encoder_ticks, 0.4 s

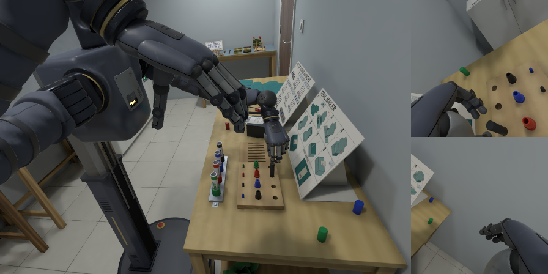R joints 102 84 -58 119 -89 98 -146, 410 -380 519, 0 0 -100, 100 0 0, 96, tips 15 -12 123, 21 106 124, 4 106 125, -13 107 122, -28 104 102. L joints 50 22 -55 73 74 -65 -43, 579 46 118, 0 0 -100, -23 97 0, 27, tips 15 -26 124, 23 -68 126, 6 -68 126, -10 -40 66, -21 -39 59. Torso joints 779. Base. Camera 475 -653 657, -17 84 -52, 98 12 -13
3211,3002,1388,3399,1039,3159,390,96,15,-12,123,21,106,124,4,106,125,-13,107,122,-28,104,102,2615,2297,1424,2882,2893,1310,1554,27,15,-26,124,23,-68,126,6,-68,126,-10,-40,66,-21,-39,59,779,0,0,2048

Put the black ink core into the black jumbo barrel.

3211,3002,1388,3399,1039,3159,390,96,15,-12,123,21,106,124,4,106,125,-13,107,122,-28,104,102,2598,2284,1422,2847,2891,1333,1523,19,15,-30,124,23,-62,126,6,-62,126,-10,-40,66,-22,-39,59,779,0,0,2048
